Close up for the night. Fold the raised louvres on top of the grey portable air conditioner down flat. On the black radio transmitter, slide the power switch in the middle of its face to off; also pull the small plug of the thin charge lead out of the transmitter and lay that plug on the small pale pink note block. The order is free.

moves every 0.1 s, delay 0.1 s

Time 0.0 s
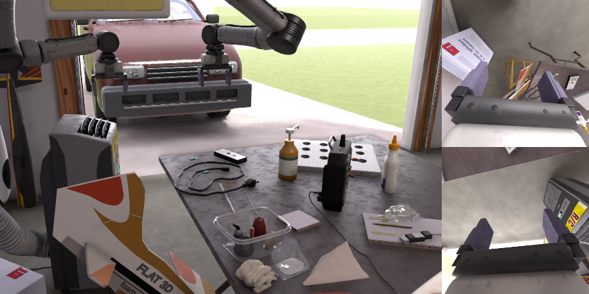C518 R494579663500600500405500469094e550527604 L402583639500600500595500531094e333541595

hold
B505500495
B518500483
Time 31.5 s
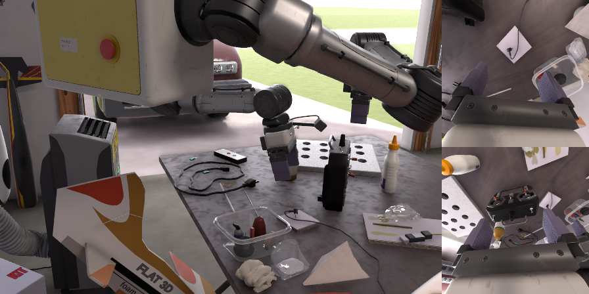C518 R591575531500600500465500406094e590544451 L541604508524597491465500406094e462566557

hold
hold
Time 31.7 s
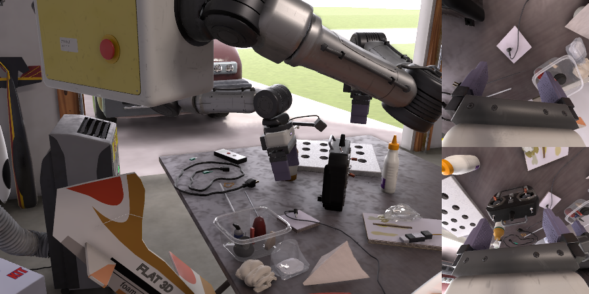C518 R591575531500600500465500406094e590544451 L541604508524597491465500406094e462566557

hold
hold
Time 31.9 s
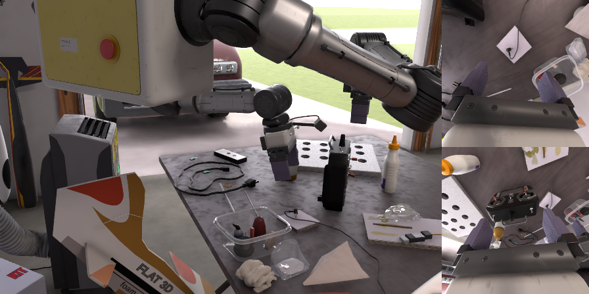C518 R591575531500600500465500406094e590544451 L541604508524597491465500406094e462566557

hold
hold
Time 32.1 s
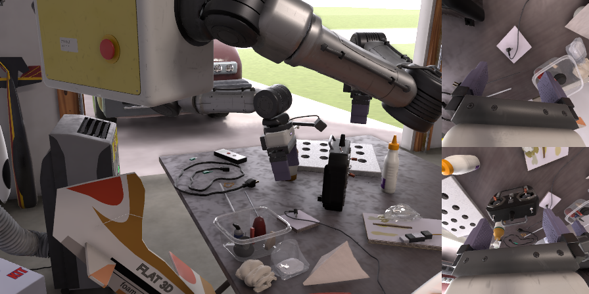C518 R591575531500600500465500406094e590544451 L541604508524597491465500406094e462566557

hold
hold
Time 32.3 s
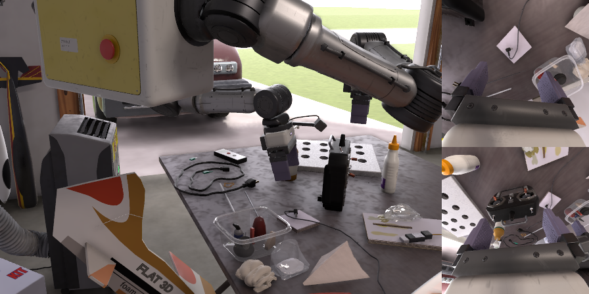C518 R591575531500600500465500406094e590544451 L541604508524597491465500406094e462566557

hold
hold
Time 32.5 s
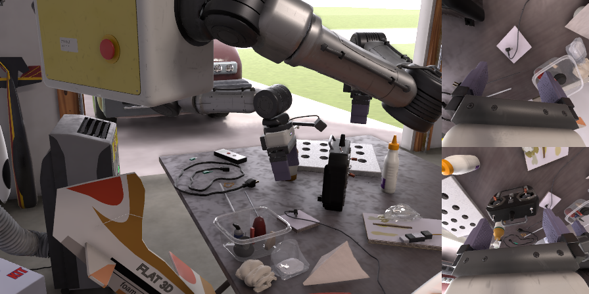C518 R591575531500600500465500406094e590544451 L541604508524597491465500406094e462566557

hold
hold
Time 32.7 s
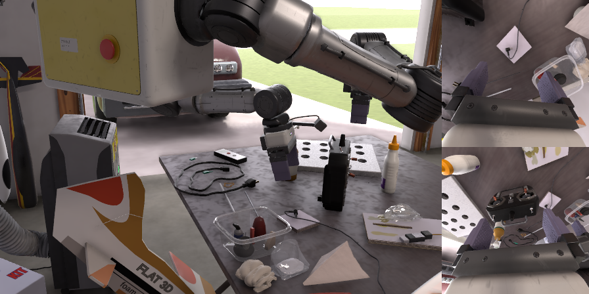C518 R591575531500600500465500406094e590544451 L541604508524597491465500406094e462566557

hold
hold
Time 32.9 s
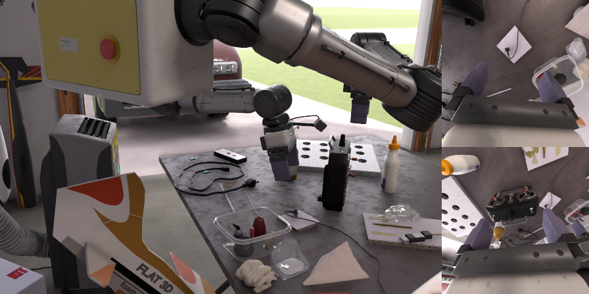C518 R591575531500600500465500406094e590544451 L541604508524597491465500406094e462566557

hold
hold
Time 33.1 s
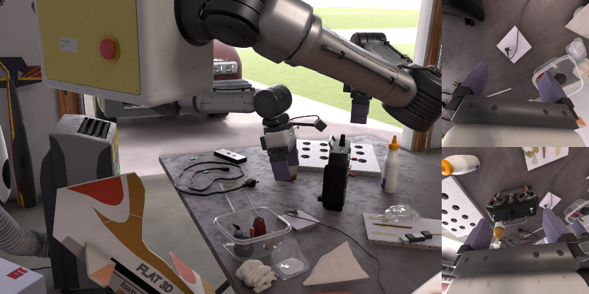C518 R591575531500600500465500406094e590544451 L541604508524597491465500406094e462566557

hold
hold
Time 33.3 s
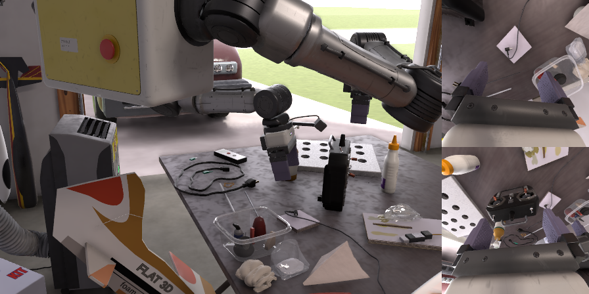C518 R591575531500600500465500406094e590544451 L541604508524597491465500406094e462566557

hold
hold
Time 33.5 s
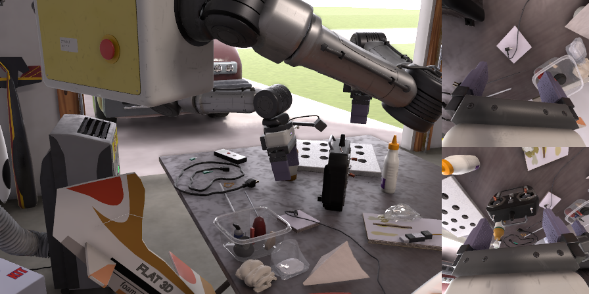C518 R591575531500600500465500406094e590544451 L541604508524597491465500406094e462566557

hold
hold
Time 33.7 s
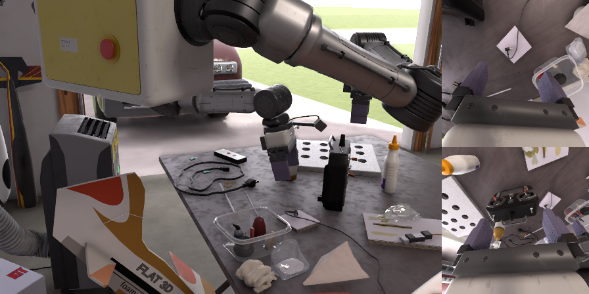C518 R591575531500600500465500406094e590544451 L541604508524597491465500406094e462566557

hold
hold
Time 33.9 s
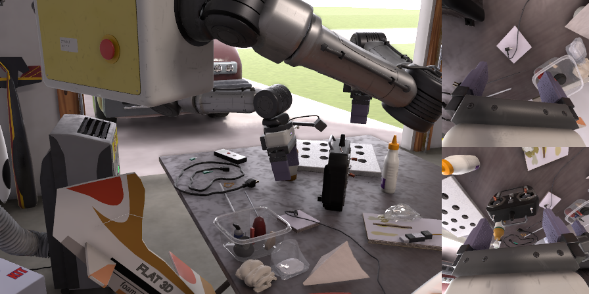C518 R591575531500600500465500406094e590544451 L541604508524597491465500406094e462566557

done
